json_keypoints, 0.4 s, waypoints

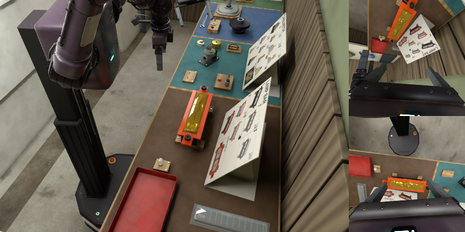R 306 27 357, 0 0 -100, 0 100 0, 110. L 432 180 439, 30 -70 -65, 95 28 14, 110. Base. Camera 416 -850 950, -5 69 -72, 100 7 0
{"right": {"points": [305.9, 27.1, 477.3, 305.8, -38.2, 357.5, 305.8, 91.8, 357.2]}, "left": {"points": [395.8, 263.9, 516.7, 493.4, 197.7, 447.9, 369.8, 161.6, 430.1]}, "base": [0.0, 0.0, 0.000]}

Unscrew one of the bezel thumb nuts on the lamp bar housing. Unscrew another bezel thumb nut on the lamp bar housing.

{"right": {"points": [306.6, 26.4, 477.0, 306.5, -38.7, 357.1, 306.4, 91.3, 356.9]}, "left": {"points": [422.3, 194.7, 465.1, 499.4, 113.5, 387.1, 375.0, 131.4, 353.8]}, "base": [-0.1, 0.0, 0.000]}
